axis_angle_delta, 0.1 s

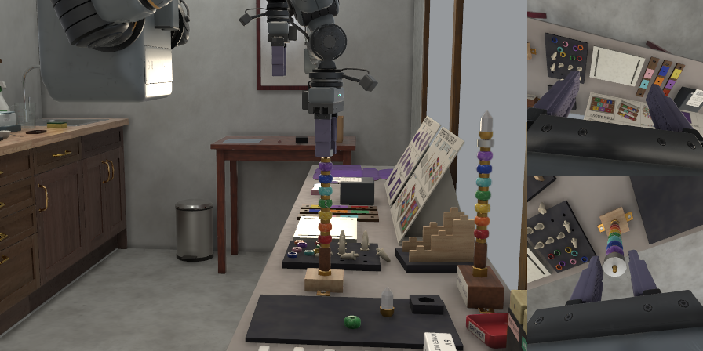R 415 19 1082, 0 0 -100, -24 -97 0, 38. L 295 446 1234, 0 0 -100, 0 100 0, 94. Base. Camera 409 -1334 1242, -9 98 -15, 100 9 0

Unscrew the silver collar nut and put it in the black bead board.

right position: 0.0 0.0 0.0; rotation: 0.00 0.00 -1.00 26.9
left position: 0.0 0.0 0.0
base: 0.0 0.0 0.0
